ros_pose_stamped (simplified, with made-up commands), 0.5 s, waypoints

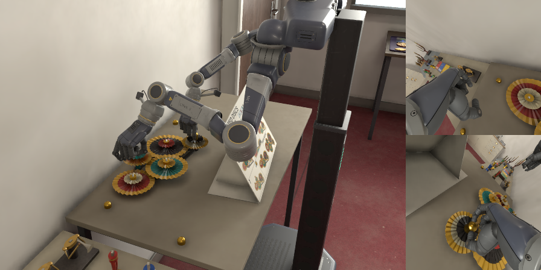R 420 58 863, 1 0 -100, -24 97 0, 11, tips 18 28 107, 23 64 108, 7 44 68, -10 40 61, -21 40 55. L 444 481 1003, -1 0 -100, -54 -84 1, 19, tips 16 -23 107, 17 -71 108, 6 -43 74, -10 -40 66, -21 -39 59. Base. Camera -201 1402 1735, 34 -79 -50, -92 -40 0
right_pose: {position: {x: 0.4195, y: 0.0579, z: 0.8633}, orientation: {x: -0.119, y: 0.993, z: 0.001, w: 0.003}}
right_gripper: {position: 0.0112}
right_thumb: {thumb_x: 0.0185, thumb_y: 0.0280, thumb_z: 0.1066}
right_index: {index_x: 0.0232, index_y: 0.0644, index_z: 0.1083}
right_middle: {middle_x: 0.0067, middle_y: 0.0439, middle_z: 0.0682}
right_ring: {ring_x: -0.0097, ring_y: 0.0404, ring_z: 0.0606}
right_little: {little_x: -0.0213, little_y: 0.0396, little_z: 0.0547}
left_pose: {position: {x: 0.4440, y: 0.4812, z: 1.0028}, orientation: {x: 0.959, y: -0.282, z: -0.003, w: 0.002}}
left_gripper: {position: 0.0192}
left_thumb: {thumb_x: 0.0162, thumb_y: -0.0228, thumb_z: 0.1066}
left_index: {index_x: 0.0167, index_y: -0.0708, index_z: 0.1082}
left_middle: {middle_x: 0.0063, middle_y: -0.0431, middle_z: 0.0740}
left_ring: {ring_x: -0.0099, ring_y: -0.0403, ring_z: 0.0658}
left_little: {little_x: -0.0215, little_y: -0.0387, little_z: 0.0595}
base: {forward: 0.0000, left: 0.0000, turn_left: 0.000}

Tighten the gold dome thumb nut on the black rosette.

right_pose: {position: {x: 0.4166, y: 0.0554, z: 0.8625}, orientation: {x: 0.123, y: 0.992, z: 0.000, w: 0.002}}
right_gripper: {position: 0.0000}
right_thumb: {thumb_x: 0.0201, thumb_y: 0.0459, thumb_z: 0.0983}
right_index: {index_x: 0.0209, index_y: 0.0465, index_z: 0.0980}
right_middle: {middle_x: 0.0067, middle_y: 0.0445, middle_z: 0.0633}
right_ring: {ring_x: -0.0102, ring_y: 0.0418, ring_z: 0.0564}
right_little: {little_x: -0.0211, little_y: 0.0412, little_z: 0.0517}
left_pose: {position: {x: 0.4429, y: 0.4806, z: 1.0035}, orientation: {x: 0.959, y: -0.282, z: -0.003, w: 0.001}}
left_thumb: {thumb_x: 0.0163, thumb_y: -0.0228, thumb_z: 0.1066}
left_index: {index_x: 0.0166, index_y: -0.0715, index_z: 0.1081}
left_middle: {middle_x: 0.0063, middle_y: -0.0436, middle_z: 0.0734}
left_ring: {ring_x: -0.0099, ring_y: -0.0404, ring_z: 0.0658}
left_little: {little_x: -0.0208, little_y: -0.0389, little_z: 0.0586}
base: {forward: -0.0001, left: 0.0001, turn_left: 0.000}
